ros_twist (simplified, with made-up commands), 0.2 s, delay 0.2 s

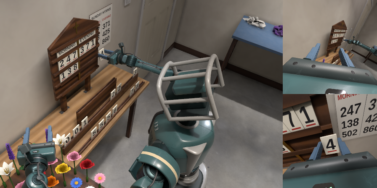R 696 -402 314, 99 -2 -17, -2 -100 0, 49. L 461 334 479, 67 -74 -3, -74 -67 0, 62. Base. Camera -33 686 1212, 27 -68 -68, -87 -47 13

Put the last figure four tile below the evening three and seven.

right_twist: {linear: {x: 0.000, y: 0.000, z: 0.000}, angular: {x: 0.00, y: 0.00, z: 0.00}}
right_gripper: {position: 0.043}
left_twist: {linear: {x: 0.000, y: 0.000, z: 0.000}, angular: {x: 0.00, y: 0.00, z: 0.00}}
left_gripper: {position: 0.062}
cmd_vel: {linear: {x: 0.000, y: 0.000}, angular: {z: 0.00}}
